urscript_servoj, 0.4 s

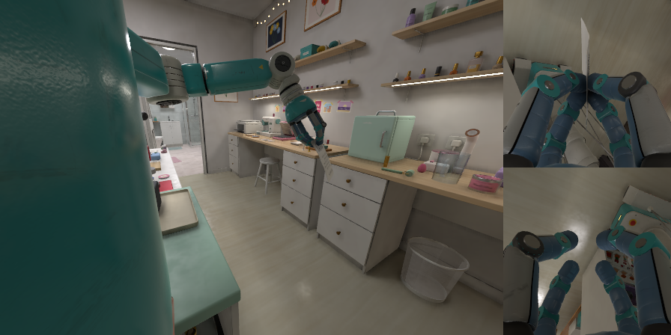R joints 91 51 -89 79 102 -79 -111, 544 -242 156, 0 0 -100, -90 43 0, 26, tips 0 -20 123, 20 0 123, 0 20 123, -20 0 123. L joints 50 76 -38 92 -74 72 1, 517 362 199, 25 -47 -84, 88 -26 41, 2, tips 0 8 122, 7 0 122, 0 -7 121, -8 0 120. Torso joints 458. Base. Head 57 18. Camera 127 79 275, 51 80 -31, 84 -54 0
servoj([1.5924, 0.8985, -1.5558, 1.3822, 1.7863, -1.3752, -1.9297]) # right
rq_move(201) # right
set_thumb([0.000, -0.020, 0.123]) # right
set_index([0.020, 0.000, 0.123]) # right
set_middle([0.000, 0.020, 0.123]) # right
set_ring([-0.020, 0.000, 0.123]) # right
servoj([0.8724, 1.3278, -0.6714, 1.6019, -1.2920, 1.2547, 0.0230]) # left
rq_move(251) # left
set_thumb([0.000, 0.008, 0.122]) # left
set_index([0.007, 0.000, 0.122]) # left
set_middle([0.000, -0.007, 0.121]) # left
set_ring([-0.008, 0.000, 0.120]) # left
set_torso([0.458])
set_base([0.000, 0.000, 0.0000])
set_head([0.9995, 0.3145])

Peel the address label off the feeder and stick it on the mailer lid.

rq_move(202) # right
servoj([1.0301, 1.1348, -0.7802, 1.6257, -1.5219, 1.1764, 0.3931]) # left
rq_move(255) # left
set_thumb([0.000, 0.004, 0.120]) # left
set_index([0.000, 0.000, 0.118]) # left
set_middle([0.000, -0.001, 0.118]) # left
set_ring([-0.004, 0.001, 0.118]) # left
